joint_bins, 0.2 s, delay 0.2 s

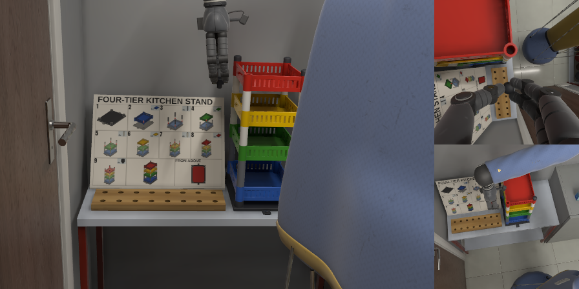R joints 129 15 -118 103 -71 39 25, 692 -5 392, -11 -7 -99, -84 54 6, 8, tips 0 -15 176, 15 15 177, -15 16 178. Torso joints 647. Camera -477 666 641, 82 -47 -31, -48 -87 5

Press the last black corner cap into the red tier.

137 133 127 127 131 140 174 0 128 128 128 128 128 128 128 128 128 128
